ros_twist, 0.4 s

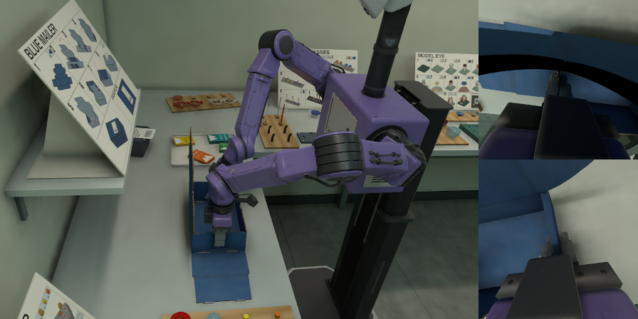R 509 -33 849, 42 -6 -90, -3 -100 5, 16. L 502 188 855, 0 0 -100, -5 -100 0, 7. Base. Camera 626 988 1661, -16 -82 -54, -99 15 8

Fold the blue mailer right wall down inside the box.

right_twist: {linear: {x: 0.000, y: 0.001, z: -0.016}, angular: {x: 0.00, y: 0.00, z: 0.00}}
right_gripper: {position: 0.013}
left_twist: {linear: {x: 0.000, y: 0.000, z: 0.000}, angular: {x: 0.00, y: 0.00, z: 0.00}}
left_gripper: {position: 0.000}
cmd_vel: {linear: {x: 0.000, y: 0.000}, angular: {z: 0.000}}
